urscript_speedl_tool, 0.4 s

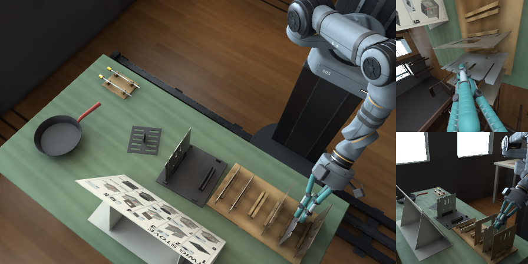R 342 1055 309, -41 72 -56, -6 59 81, 7. Base. Camera 1960, 3 87 49, 100 -3 0

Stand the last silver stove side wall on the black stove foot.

speedl(in_tool([0.025, -0.039, -0.052, 0.00, 0.00, 0.00]), a=5)
rq_move(255)
set_base([0.000, 0.000, 0.000])
